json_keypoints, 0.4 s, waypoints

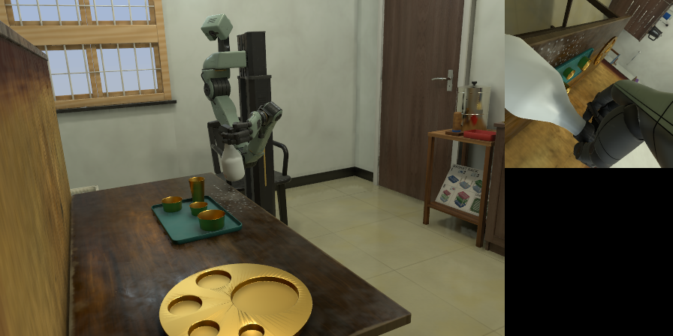R 176 571 931, 100 -5 -7, 4 98 -20, 35, tips 21 29 149, 30 89 150, 9 76 150, -13 49 74. Base. Camera 482 2033 1185, -26 -93 -25, -96 28 -5
{"arm": {"points": [56.7, 577.6, 939.4, 175.2, 544.5, 936.7, 177.3, 597.8, 925.5], "thumb": [21.2, 28.8, 148.9], "index": [30.2, 89.5, 149.7], "middle": [8.5, 75.5, 149.7], "ring": [-13.3, 48.9, 73.9]}, "base": [0.0, 0.0, 0.000]}

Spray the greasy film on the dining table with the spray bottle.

{"arm": {"points": [56.5, 577.2, 940.5, 175.5, 556.7, 934.8, 176.6, 585.0, 928.8], "thumb": [23.5, 60.1, 139.9], "index": [29.2, 70.9, 146.7], "middle": [7.5, 59.1, 142.6], "ring": [-13.1, 50.5, 69.3]}, "base": [0.1, 0.0, 0.000]}
